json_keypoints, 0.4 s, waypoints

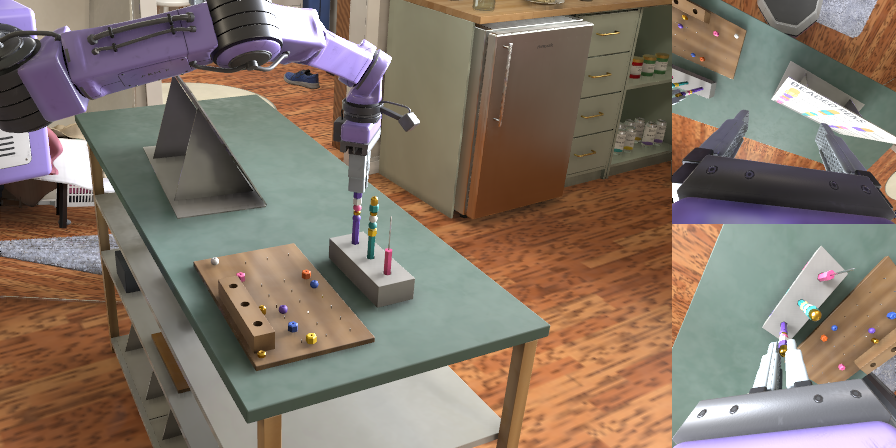R 645 -298 165, 0 0 -100, -82 -57 0, 12. L 562 43 402, 0 0 -100, 0 100 0, 94. Base. Camera -214 -1241 721, 58 68 -45, 77 -64 4
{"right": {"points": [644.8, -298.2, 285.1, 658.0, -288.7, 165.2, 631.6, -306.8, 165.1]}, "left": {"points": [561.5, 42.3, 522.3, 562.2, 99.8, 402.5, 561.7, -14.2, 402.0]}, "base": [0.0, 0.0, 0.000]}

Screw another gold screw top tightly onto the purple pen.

{"right": {"points": [646.8, -299.2, 285.1, 655.0, -304.3, 165.1, 637.7, -293.8, 165.2]}, "left": {"points": [562.2, 42.4, 522.0, 562.8, 99.8, 402.2, 562.1, -14.2, 401.8]}, "base": [-0.1, 0.4, 0.000]}
